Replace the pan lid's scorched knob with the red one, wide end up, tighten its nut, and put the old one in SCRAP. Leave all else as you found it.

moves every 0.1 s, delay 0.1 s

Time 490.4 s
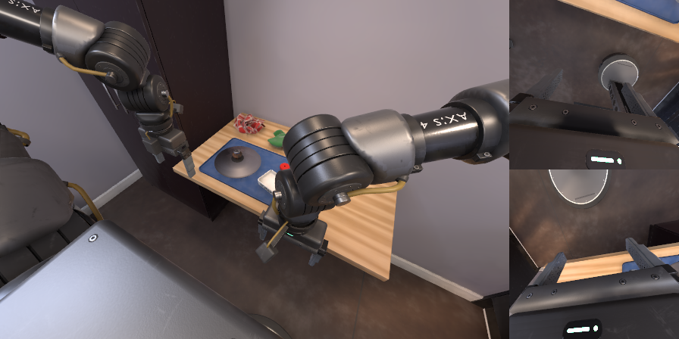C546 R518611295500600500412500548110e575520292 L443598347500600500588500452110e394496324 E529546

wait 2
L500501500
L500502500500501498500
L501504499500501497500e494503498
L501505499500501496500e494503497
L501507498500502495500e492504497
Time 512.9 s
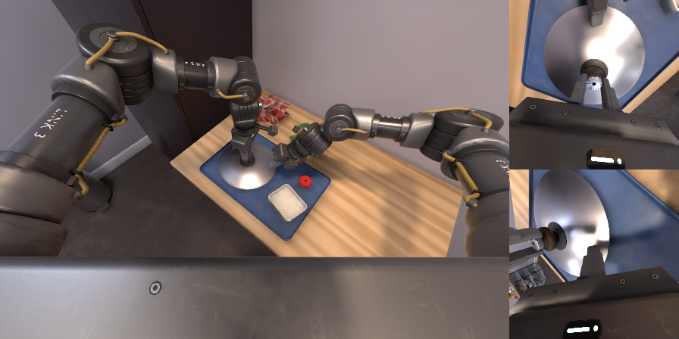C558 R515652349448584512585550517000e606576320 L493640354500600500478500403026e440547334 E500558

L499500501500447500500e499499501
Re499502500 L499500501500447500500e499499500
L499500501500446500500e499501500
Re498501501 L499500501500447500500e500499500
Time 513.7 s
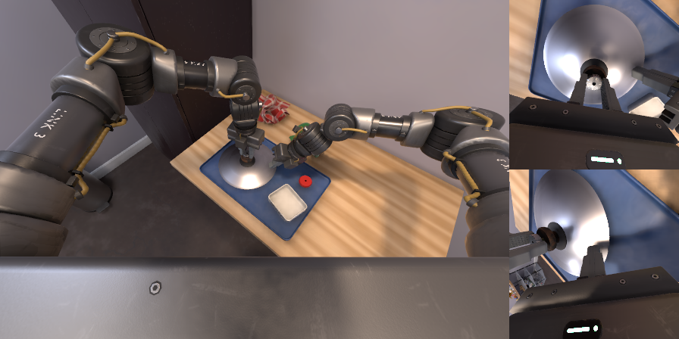C558 R515651349448584512585550517000e606575320 L493640353500600500596500473026e440549334 E500558

L499500500500483500500
hold
hold
hold
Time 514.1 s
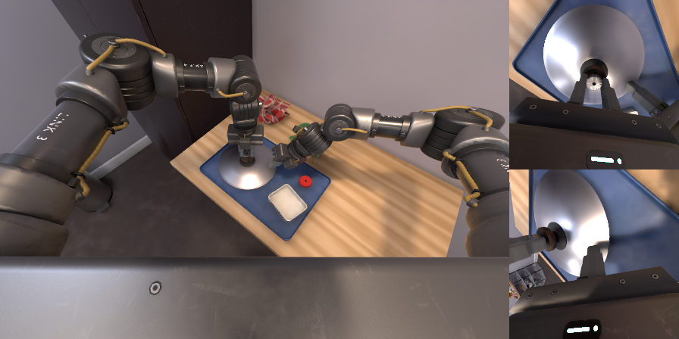C558 R515651349448584512585550517000e606575320 L493640353500600500600500495026e439550334 E500558

L500500500500500500500
hold
hold
hold
L500500500500500500500
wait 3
L500500500500512501510
L499500500500525501509
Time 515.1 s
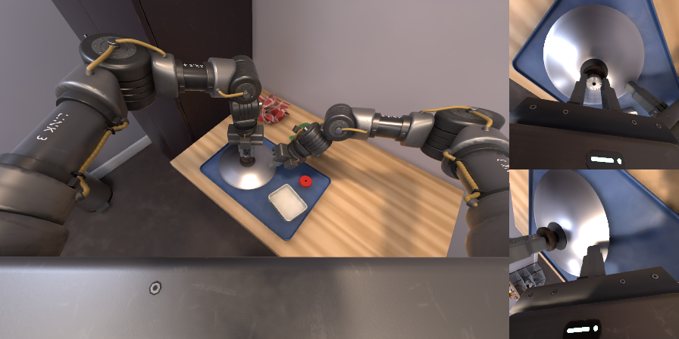C558 R515651349448585512585550517000e607575320 L493640353500600500599500489026e440550334 E500558

L499500500500538500500
L499500500500547500500
L500500501500552500500e506484499
L501500501500553500500
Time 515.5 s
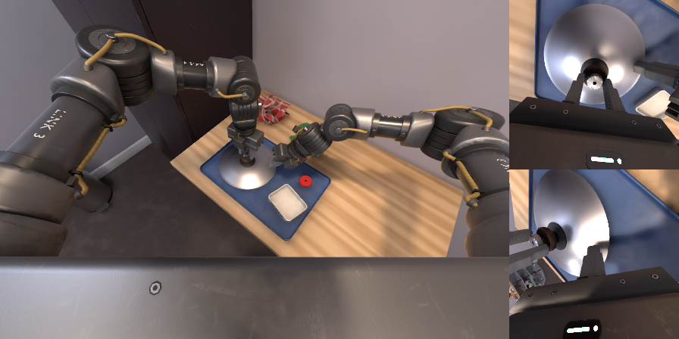C558 R515651349448585512585550517000e607575320 L493640353500600500573500432035e441546334 E500558

L501500501500553500500
L500501501500553500500
L500500501500553500500
L500500501500553500500e507485498
